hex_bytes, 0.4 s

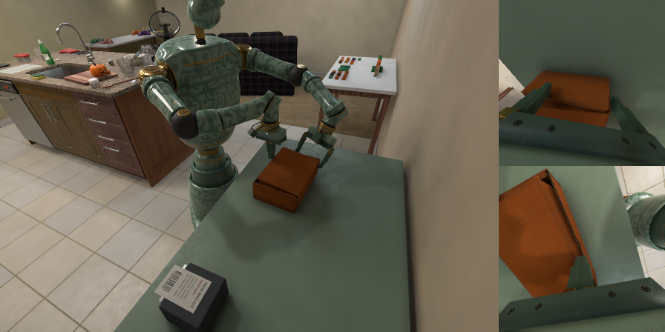R 62 530 768, 4 100 -3, -78 5 62, 0. L 221 571 799, -43 89 -18, 67 18 -72, 110. Base. Camera 638, -3 60 80, 100 5 0

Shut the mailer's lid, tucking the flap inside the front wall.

80481690A7E57F77EDFF5800800800800800800009800800800
